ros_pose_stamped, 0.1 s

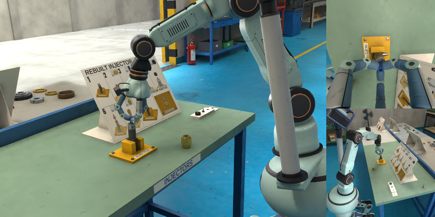R 377 348 969, 15 14 -98, 85 -52 5, 8, tips 0 -13 132, 11 6 132, -10 6 132. Base. Camera -399 1185 1382, 58 -75 -31, -80 -60 -4
pose: {position: {x: 0.3773, y: 0.3477, z: 0.9685}, orientation: {x: -0.865, y: -0.491, z: -0.099, w: 0.025}}
gripper: {position: 0.0082}
thumb: {thumb_x: 0.0000, thumb_y: -0.0126, thumb_z: 0.1317}
index: {index_x: 0.0106, index_y: 0.0056, index_z: 0.1318}
middle: {middle_x: -0.0104, middle_y: 0.0056, middle_z: 0.1322}
base: {forward: 0.0000, left: 0.0000, turn_left: 0.000}

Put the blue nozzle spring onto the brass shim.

pose: {position: {x: 0.3787, y: 0.3484, z: 0.9643}, orientation: {x: -0.869, y: -0.492, z: -0.043, w: 0.013}}
gripper: {position: 0.0000}
thumb: {thumb_x: 0.0000, thumb_y: -0.0104, thumb_z: 0.1303}
index: {index_x: 0.0067, index_y: 0.0037, index_z: 0.1301}
middle: {middle_x: -0.0064, middle_y: 0.0040, middle_z: 0.1295}
